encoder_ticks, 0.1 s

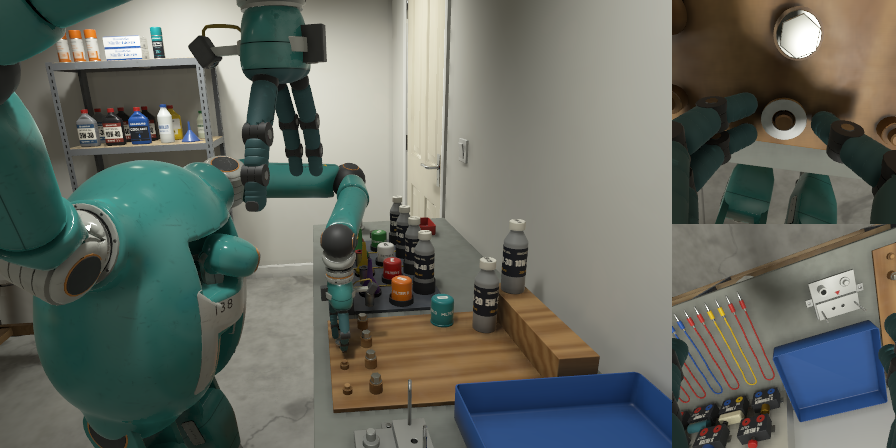R joints -14 147 44 71 -40 109 110, 388 -327 492, 0 0 -100, 0 100 0, 126, tips 0 -75 146, 12 74 147, -12 74 147. L joints 80 55 -82 126 -104 80 20, 331 134 32, -1 3 -100, 35 -94 -3, 36, tips 0 27 146, 12 -26 147, -12 -26 147. Torso joints 478. Base. Camera 534 -736 572, -22 93 -29, 98 22 -4
1890,3724,2553,2851,1590,3284,3299,126,0,-75,146,12,74,147,-12,74,147,2959,2673,1114,3480,870,2959,2271,36,0,27,146,12,-26,147,-12,-26,147,478,0,0,2048

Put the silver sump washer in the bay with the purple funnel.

1890,3724,2553,2851,1590,3284,3299,126,0,-75,146,12,74,147,-12,74,147,2956,2672,1112,3479,864,2957,2272,36,0,27,146,12,-25,147,-12,-25,147,478,0,0,2048
